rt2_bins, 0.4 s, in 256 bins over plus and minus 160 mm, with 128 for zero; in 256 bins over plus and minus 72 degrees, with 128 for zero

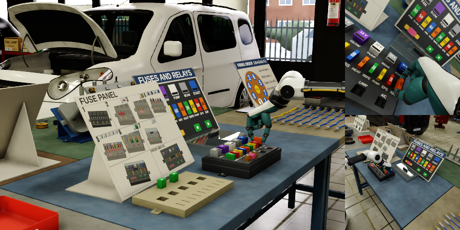R 425 -688 72, -1 -2 -100, 89 -46 0, 13, tips 16 26 124, 15 65 126, 6 45 62, -10 43 56, -22 42 51. Base. Camera 590 918 457, 8 -98 -19, -100 -8 1

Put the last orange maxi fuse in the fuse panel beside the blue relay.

0 127 129 120 128 128 128 255 128 128 128 128 128 128 128 128 128 128 128 128 128 128 128 128 128 128
